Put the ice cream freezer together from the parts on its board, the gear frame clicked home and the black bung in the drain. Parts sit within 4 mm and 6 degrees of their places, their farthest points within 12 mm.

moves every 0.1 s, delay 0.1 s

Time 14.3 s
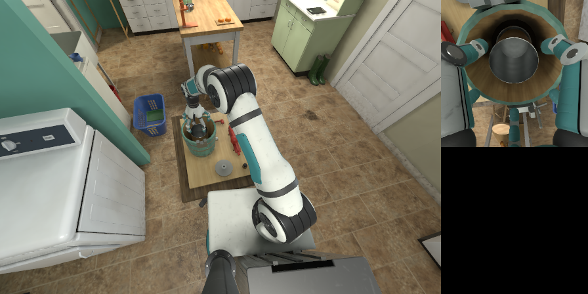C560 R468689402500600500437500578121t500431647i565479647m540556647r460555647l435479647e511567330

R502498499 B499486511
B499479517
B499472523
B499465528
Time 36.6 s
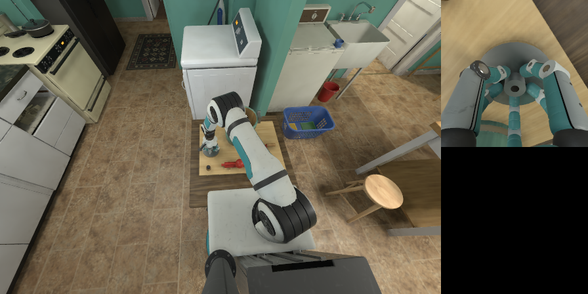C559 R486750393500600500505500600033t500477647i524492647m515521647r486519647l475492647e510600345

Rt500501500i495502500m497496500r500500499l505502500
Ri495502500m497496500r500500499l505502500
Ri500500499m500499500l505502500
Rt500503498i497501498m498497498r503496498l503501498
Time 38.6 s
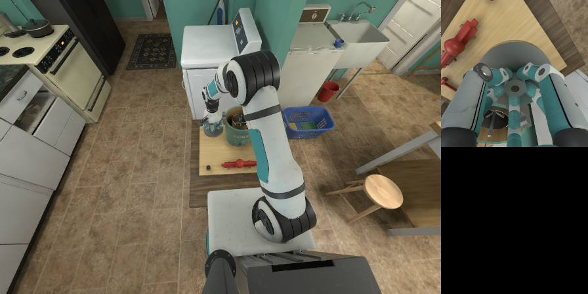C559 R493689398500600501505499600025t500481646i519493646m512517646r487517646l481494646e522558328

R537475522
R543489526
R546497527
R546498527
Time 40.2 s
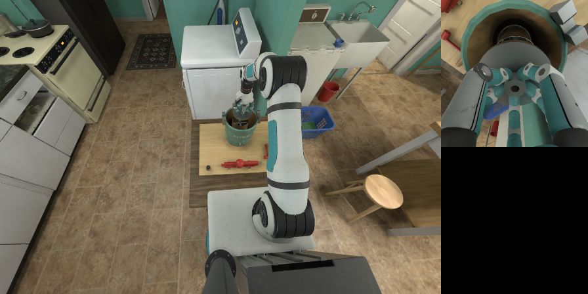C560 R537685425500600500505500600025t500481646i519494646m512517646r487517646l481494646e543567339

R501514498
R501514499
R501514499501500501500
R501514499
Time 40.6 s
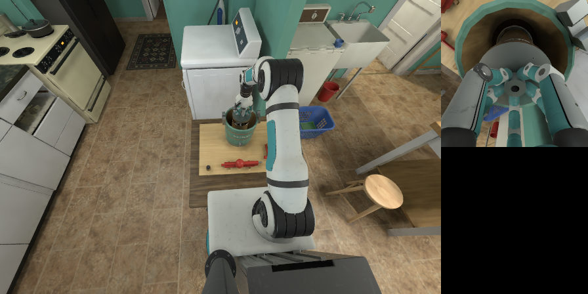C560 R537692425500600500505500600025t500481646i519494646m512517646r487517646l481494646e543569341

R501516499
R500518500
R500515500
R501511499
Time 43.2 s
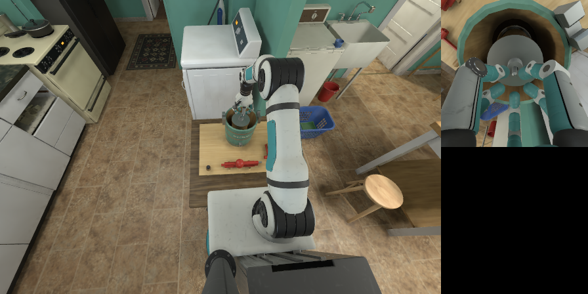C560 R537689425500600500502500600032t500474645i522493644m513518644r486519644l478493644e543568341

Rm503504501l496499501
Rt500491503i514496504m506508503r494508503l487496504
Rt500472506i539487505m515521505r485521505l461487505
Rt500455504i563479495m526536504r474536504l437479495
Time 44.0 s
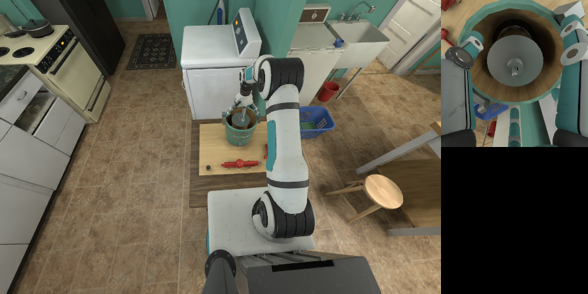C560 R537689425500600500502500600144t500418649i598468641m547564650r454564650l402468641e543569341

Rt500496499i510497492r497504498l493498494
Rt500503500m500500499r500500499l493498493
R501499492t500514500m497496500r503496500
R501500483m495493500r505493500
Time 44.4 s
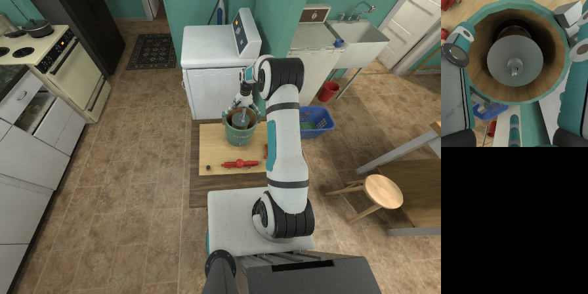C560 R537689425500600500502500600158t500411647i611464631m552572647r447572647l390464632e543569341

R500500470t500510499m494492500r506492500
R500500459500499500500t500506500m494492500r506492500
R500501452t500504500m494492500r506492500
R500502450500499500500t500504500m494491500r506492500
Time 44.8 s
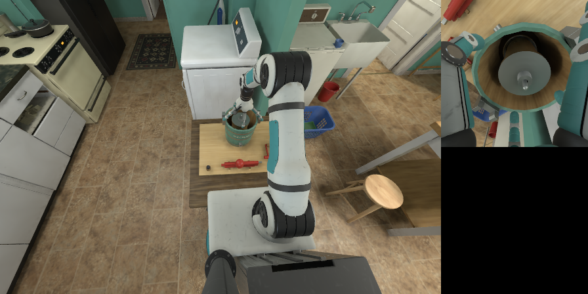C560 R537690413500600500501500600136t500426647i612463630m545563647r454563647l388464629e543561335

R500502449500499501500t500504500m494491500r507491500
R500502449t500506500m493491500r507491500
R500506450499498500500t500507500m493491500r507491500
R500512451t500507500m493491500r507491500
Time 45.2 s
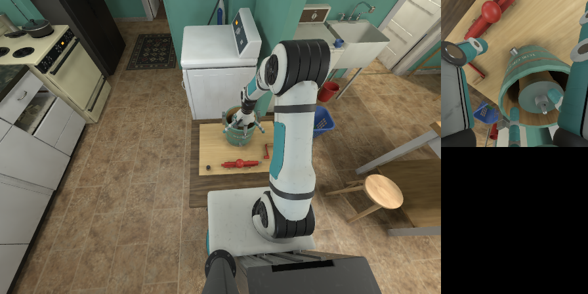C559 R537691392500600501500499600116t500432647i612463630m538552647r462552647l388464629e543550325

R500522457500498500500t500507500m494491500r506491500
R500532464t500508500m497496500r503496500
R500541474499499500500t500508500m498497500r502497500
R501546482499498500500t500504500
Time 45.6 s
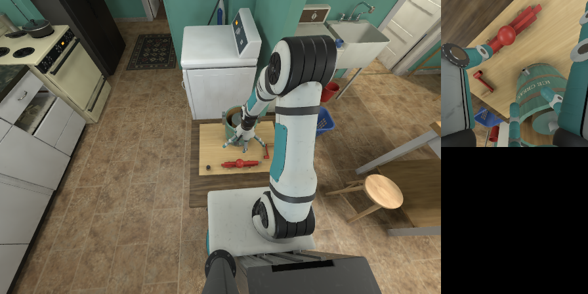C559 R536700373500600501497499600093t500441647i612463630m531543647r469543647l388464629e542549324

R501548487t500505500
R501548489t500503500m498498500r502498500
R501546489501499500500t500511498i498501502m494492498r506492498l501500502
R501543490t500502500i500500499m500499500r500499500l499500500
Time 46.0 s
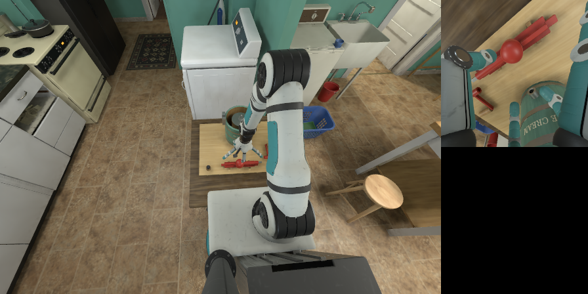C559 R536721367500600499495501600087t500448647i612463630m530541647r470541647l388464629e540562336

R500533492i501500499
R500522495
R501510497m501502500r499502500
hold
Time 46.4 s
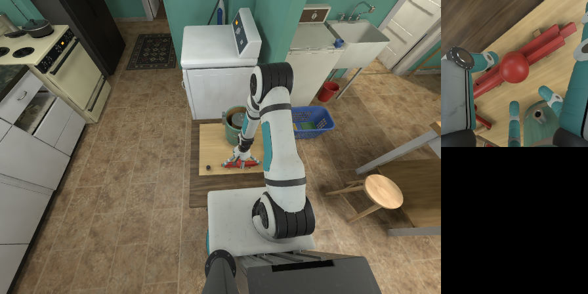C560 R536737364500600500494500600083t500450647i613463629m529540647r471540647l386463629e538574344

R501499499l501500500
hold
R501500499t500501500m499499500r501499500
R501504499t500505500m497496500r503496500
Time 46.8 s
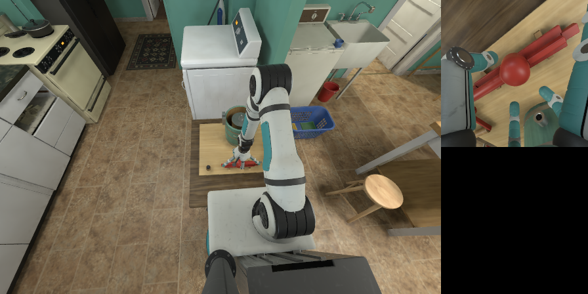C559 R536738364500600500495500600084t500450647i613463629m529541647r471541647l388464630e538575344

R501511499500499501500
R500518500t500505500m497496500r503496500
R500521500t500507498i498500502m496495499r504495499l500500501
R500519499t500501500i499500500m500499500r500499500
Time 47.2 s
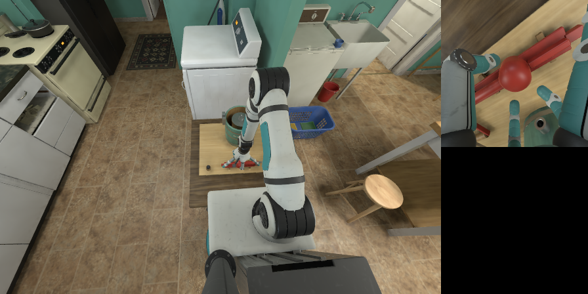C559 R536742364500600500494500600075t500455647i613463629m527537647r473537647l388464629e538579346

R501515499500500500500t500503500m498498500r502498500
R501508499t500503501m498497501r502497501l501500500
Rt500504500m497496500
Rt500505500m497496500r503496500
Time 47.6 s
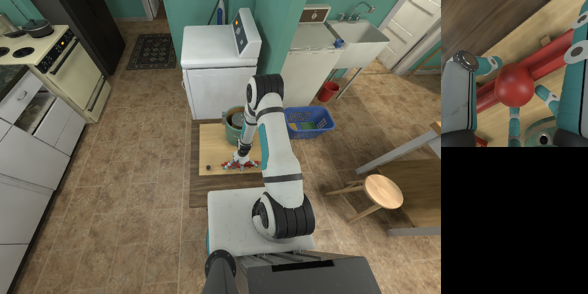C560 R536749363500600500494500600067t500459646i609464633m525534647r475534647l388464630e538586349

Rt500505500m497495500r503495500
Rt500505500m497496500r503495500
Rt500505500m497496500r503495500
Rt500499500m497496500r501499500
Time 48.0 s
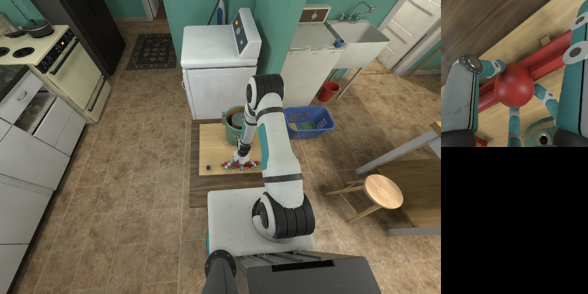C559 R536749364500600500494500600056t500465647i608465633m521529647r479529647l391465633e538586349

R501500499t500511496i503499497m494492496r507491496l497499497
Rt500523489i501500499m488483491r513482491l499500500
Rt500534480i498501502m482476484r519475484l502501502
R501499499t500532481i496501503r518475484l505502504
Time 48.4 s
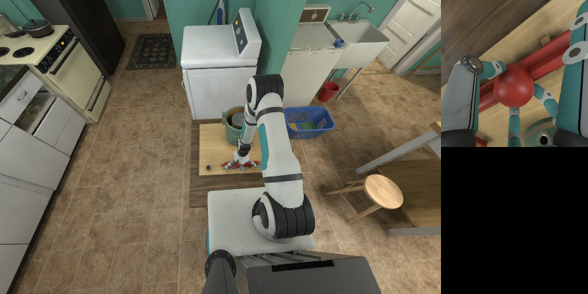C560 R536749363500600500494500600051t500467646i607465634m519527646r480528647l392465633e538586349

Rt500531482i495501503m484477486l506502505
Ri496501503l506502504
Ri494502504r516474485l505502504
Ri494502504l504501503
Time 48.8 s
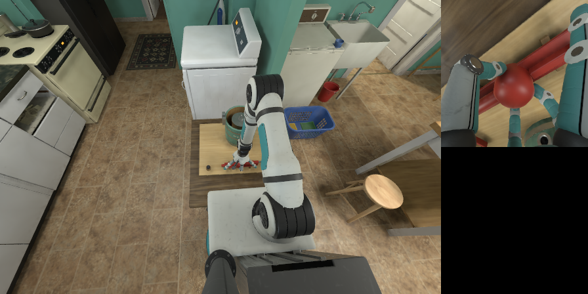C560 R536749363500600500494500600050t500468645i602466638m519526646r481528646l398467639e538586349

R500498500l504501503
Ri496502502l501500500
R501498500
Ri496501502
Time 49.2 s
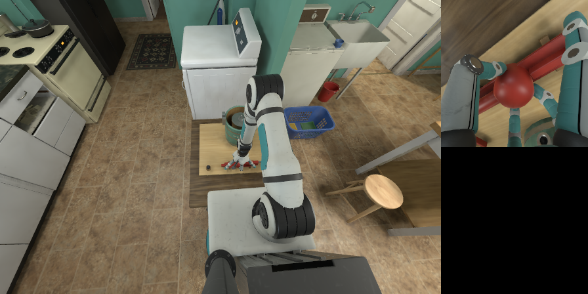C560 R536749364500600500494500600050t500468645i595469642m519526646r481528646l402468642e538586349

Ri496501502l497499498
R501494499
R501487499i497501502
R501476501
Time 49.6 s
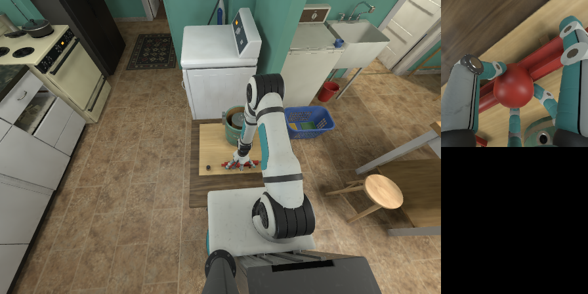C560 R536748363500600500494500600050t500468645i591470644m519526646r481528646l403468642e538585349

R501462505
R501454509
R501451513i501500499
R501451515
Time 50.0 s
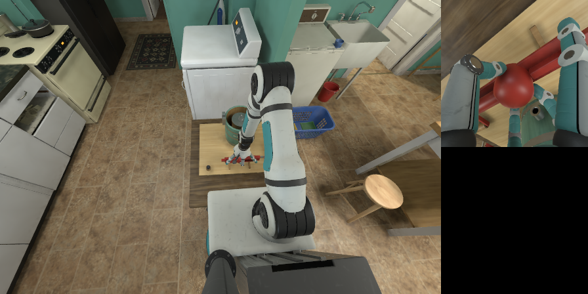C560 R536732367500600500494500600050t500468645i590471645m519526646r481528646l402468642e539573343

R501450515
R502450515i499500500r515473484
R502450516
R501451517
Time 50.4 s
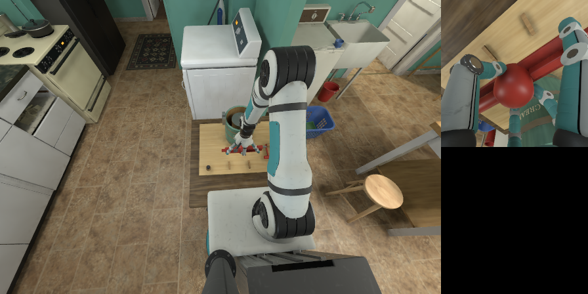C560 R536711374499600500494500600050t500468645i590471645m519526646r480527646l402468642e541557332

R501452519
R501456525
R502463533
R502472540
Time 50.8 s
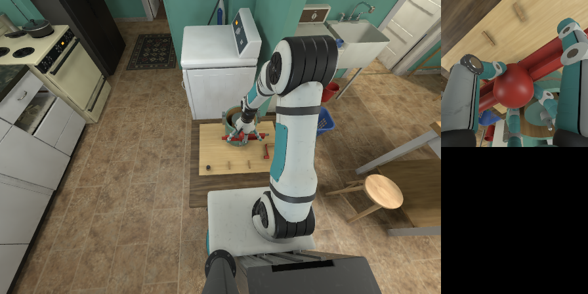C559 R536691384499600500494500600050t500468645i589471645m519526646r480527646l402468642e542548323

R502482545
R502491549
R502496550
R502499548
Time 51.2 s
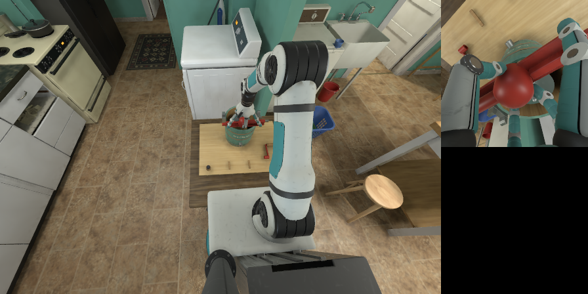C560 R537685404500600499494501600050t500468645i589471645m518526646r480527646l402468642e543552328

R502500545
R501502538
R501505527
R501505514
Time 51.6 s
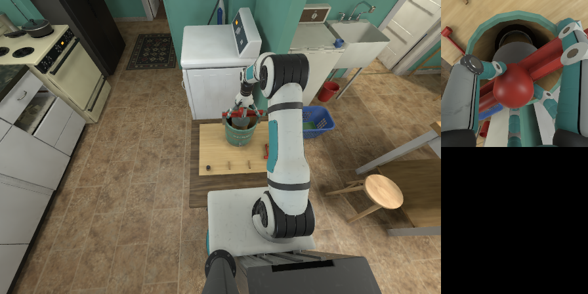C560 R537687423499600499494501600050t500468645i589471645m518526646r480527646l402468642e543565338

R501501504
R501498500
hold
hold
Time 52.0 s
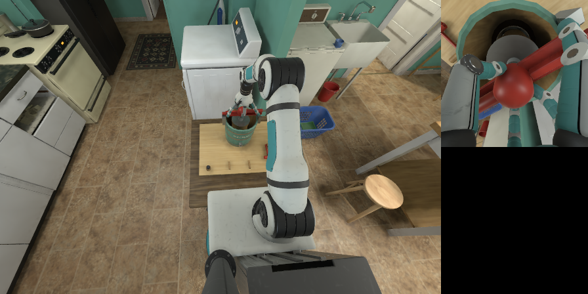C560 R537688425499600500494500600050t500468645i589471645m518526646r480527646l402468642e543568340

hold
hold
R501498498
hold
hold
R501498499
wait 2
R501501499500501499500
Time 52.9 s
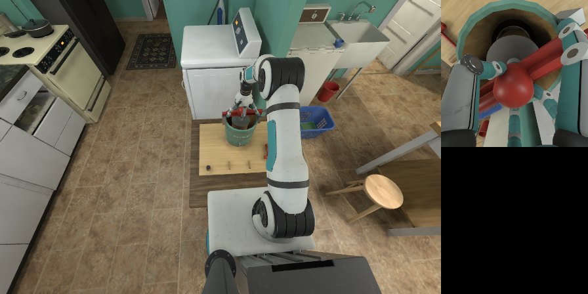C560 R537689425499600500494500600050t500468645i589471645m518526646r480527646l402468642e543568340

R501505498500501498500m486477487r515472484
R501508498500501498500
R501509498
R501509499
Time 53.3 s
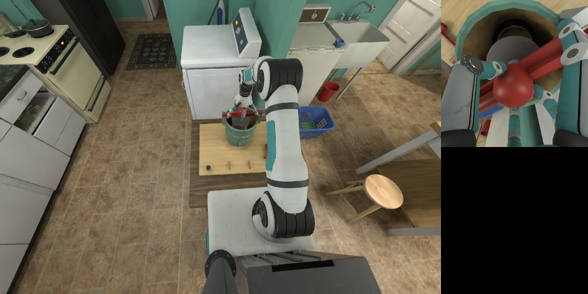C560 R537691425501600500495500600050t500468645i589471645m519526646r480527646l402468642e542570341

R501509499
R501510499
R501512498
R501517498
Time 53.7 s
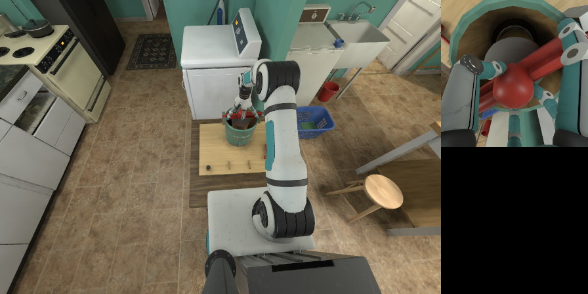C559 R537695425502600500495500600049t500467645i589471645m518526645r480527646l402468642e542572343

R501520498m484478487r518476486
R502520498
R502519497
hold
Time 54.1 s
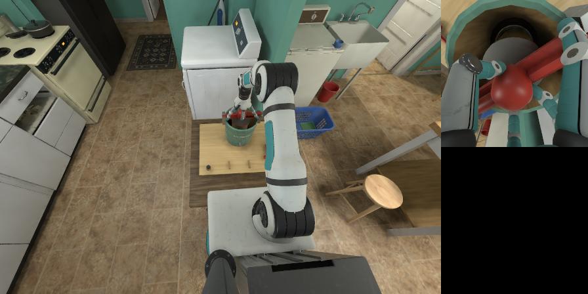C559 R537696427502600501496499600048t500467645i590470645m516525644r480526645l402468642e542574345

hold
R503511497
R503505497
R503500498
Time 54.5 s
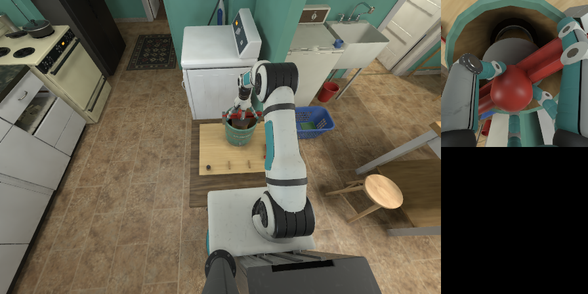C559 R537696426502600501496499600048t500467645i590470645m516525644r480527645l402468642e542573345

R503495497
R503495497
hold
R503495498
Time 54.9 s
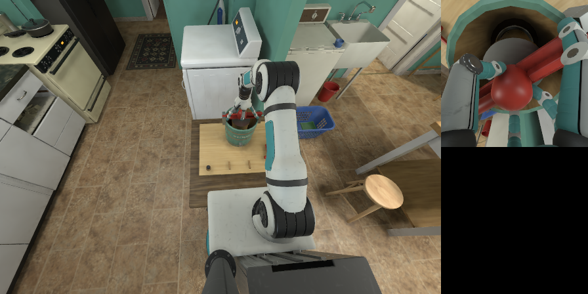C560 R537696425502600500496500600048t500467645i590470645m516525644r480527646l402468642e542572342

hold
R503497498t500524488m489483491r514481490l499500499
R502499498t500509497m496494498r505493498l499500500
R502501498t500499500m500500501r500500501
Rm500501500r500501500
R503500498t500500499m500500499r500500499
